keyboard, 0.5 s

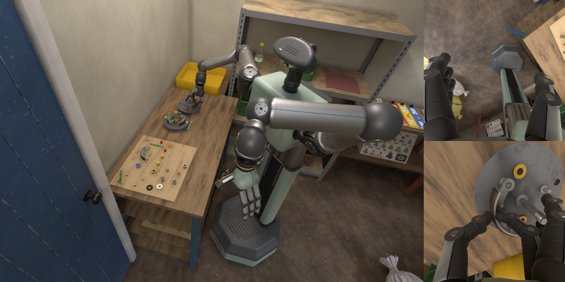R -33 1052 1483, -11 99 8, -84 -13 53, 1, tips 0 -10 144, 23 78 145, 0 8 145, -23 78 145. L 131 638 420, 0 100 0, -51 0 86, 126, tips 0 76 145, 23 -74 147, 0 -74 147, -23 -74 147. Base. Camera 1135, 6 70 71, 100 -8 0

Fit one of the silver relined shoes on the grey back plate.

R> f6 x1
